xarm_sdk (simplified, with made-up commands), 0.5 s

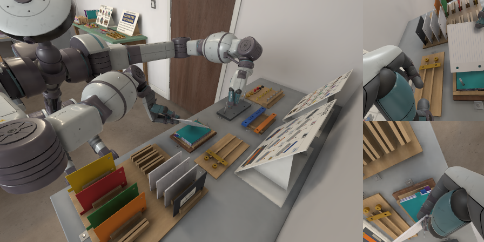R 561 273 113, 87 44 -22, -25 1 -97, 0, tips 11 52 151, 26 62 154, 9 56 79. L 713 488 161, 0 0 -100, -38 93 0, 12, tips 24 -35 133, 26 -81 135, 8 -54 93. Base. Camera 948 -196 584, -47 63 -62, 77 64 6
right.set_servo_cartesian([561.4, 273.4, 112.6, -102.6, 6.9, -64.9])
right.set_gripper_position(0)
right.move_thumb(11.0, 51.8, 150.7)
right.move_index(26.1, 62.0, 154.2)
right.move_middle(8.7, 55.7, 79.0)
left.set_servo_cartesian([712.8, 487.7, 161.3, 180.0, 0.2, -157.9])
left.set_gripper_position(86)
left.move_thumb(24.3, -35.1, 133.3)
left.move_index(26.2, -81.0, 135.4)
left.move_middle(8.3, -54.1, 92.6)
base.move(0.0, 0.0, 0.0)

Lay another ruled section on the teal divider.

right.set_servo_cartesian([567.8, 258.0, 92.4, -102.8, 6.4, -64.9])
right.move_thumb(21.0, 58.9, 148.9)
right.move_index(26.5, 56.1, 152.0)
right.move_middle(8.5, 54.9, 79.6)
left.set_servo_cartesian([713.1, 487.8, 161.3, 180.0, 0.2, -157.9])
left.set_gripper_position(85)
left.move_thumb(24.4, -34.7, 133.3)
left.move_index(26.2, -81.0, 135.5)
left.move_middle(8.4, -54.7, 91.8)
base.move(0.0, 0.2, 0.0)
